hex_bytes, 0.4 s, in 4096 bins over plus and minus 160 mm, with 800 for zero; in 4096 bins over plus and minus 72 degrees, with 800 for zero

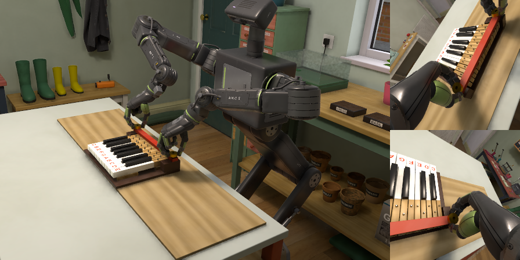R -197 594 1410, -1 100 0, -100 -1 3, 20, tips 10 28 124, 24 62 125, 7 63 125, -10 42 56, -22 42 51. L -49 593 1188, 0 100 0, 100 0 -2, 21, tips 16 -29 124, 24 -65 125, 6 -64 125, -10 -43 56, -22 -42 51. Base. Camera 675, 1 40 92, 100 -4 0

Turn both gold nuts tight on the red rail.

800800800800800800F1D80F80180180080080080080080080080080080080080080B8128097EF7FD800F09800800800800800800800800800800800800800800800800800800
